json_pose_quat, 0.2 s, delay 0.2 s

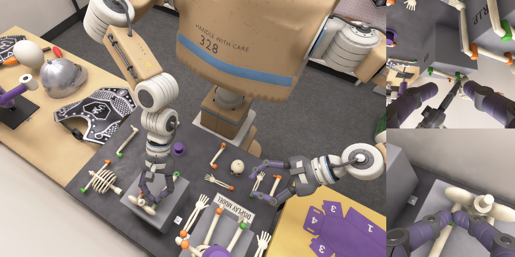R 531 23 188, 55 21 -81, 36 -93 0, 0, tips 0 -7 146, 0 9 146. L 378 240 252, 40 -65 -65, 85 53 0, 27, tips 0 22 146, 0 -22 147. Base. Camera 610 195 832, -43 -27 -86, -52 85 0
{"right": {"position": [0.531, 0.023, 0.188], "rotation": [0.055, -0.934, -0.175, -0.305], "gripper": 0.000, "thumb": [0.000, -0.007, 0.146], "index": [0.000, 0.009, 0.146]}, "left": {"position": [0.378, 0.240, 0.252], "rotation": [0.367, 0.440, 0.793, -0.206], "gripper": 0.027, "thumb": [0.000, 0.022, 0.146], "index": [0.000, -0.022, 0.147]}, "base": [0.000, 0.000, 0.000]}

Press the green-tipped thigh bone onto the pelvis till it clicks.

{"right": {"position": [0.531, 0.024, 0.175], "thumb": [0.000, 0.010, 0.137], "index": [0.000, -0.016, 0.134]}}
